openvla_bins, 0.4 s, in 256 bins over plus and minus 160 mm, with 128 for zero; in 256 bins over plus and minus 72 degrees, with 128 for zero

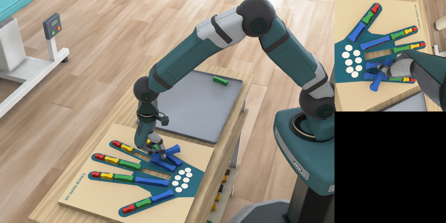R -21 122 1336, 58 51 63, -77 60 22, 0, tips 48 46 119, 20 45 120, 5 41 64. Base. Camera 1001, 0 -77 -64

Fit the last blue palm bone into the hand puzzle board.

119 141 114 128 169 162 0 128 128 128 128 128 128 128 128 128 128 128 128
